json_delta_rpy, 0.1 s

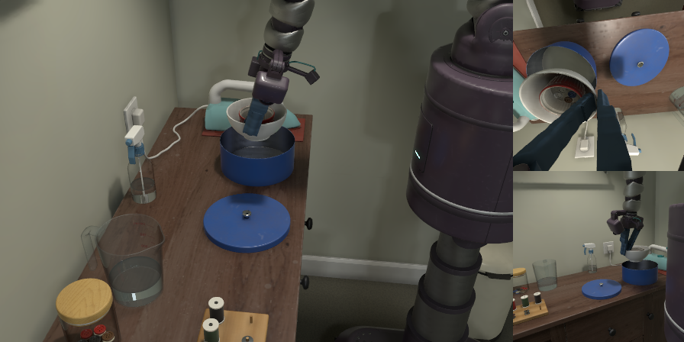R 518 -56 170, 29 0 -96, -6 100 -2, 6. Camera 369 1045 778, 10 -83 -55, -99 -12 0

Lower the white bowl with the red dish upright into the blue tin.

{"arm": {"position": {"x": 2.8, "y": -13.5, "z": -0.2}, "rotation": {"roll": 0.1, "pitch": 0.0, "yaw": -2.0}, "grip": 0.00}}
